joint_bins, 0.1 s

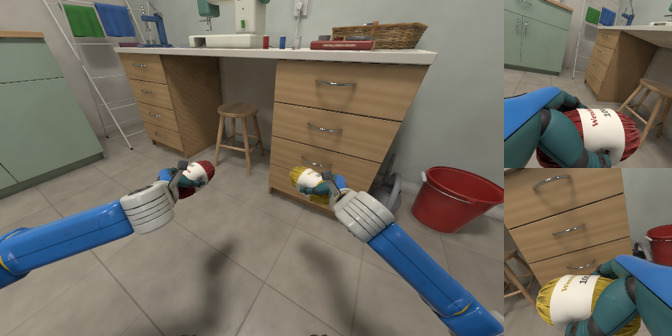R joints 22 44 -18 138 9 -87 118, 562 -184 464, 67 51 -54, 60 -80 0, 57, tips 14 10 124, 21 81 125, 4 83 125. L joints 42 64 -40 138 16 -90 145, 568 181 484, 71 -46 -53, -54 -84 0, 55, tips 15 -10 124, 22 -81 125, 4 -80 126. Torso joints 9. Base. Head 0 34. Camera 140 0 818, 82 0 -57, 0 -100 0

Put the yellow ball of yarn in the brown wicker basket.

132 127 127 127 128 123 129 114 128 128 128 128 128 128 128 128 128 128 128 128 128 128 128 128 108 128 128 128 128 128 128 128 128 128 127 128 128 128 128 128
